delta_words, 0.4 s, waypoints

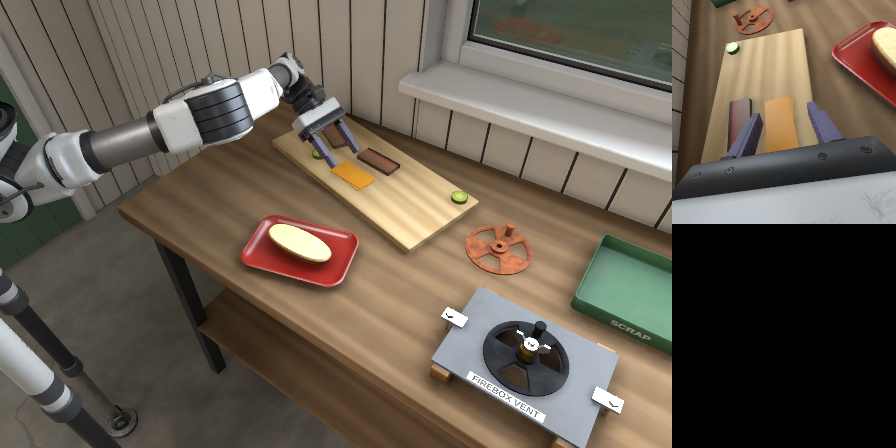R -5 664 876, 55 65 -53, -70 0 -72, 63. Base. Camera 746, -2 71 70, 100 3 0

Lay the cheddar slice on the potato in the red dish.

R right 8 down 20 away 16 cw 1
